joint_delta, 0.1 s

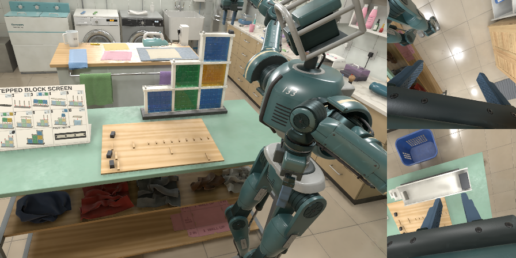R joints 41 135 -44 54 -71 104 26, 35 -745 565, 0 -18 -98, -100 0 0, 39. L joints 124 89 -94 144 -65 106 -156, 238 303 373, 0 -1 -100, 57 82 -1, 110. Torso joints 481. Base. Camera 623 739 855, -24 -81 -53, -97 24 7

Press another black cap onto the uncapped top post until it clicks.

R551529482655511477627502 L499501499501499499500500 B500500500
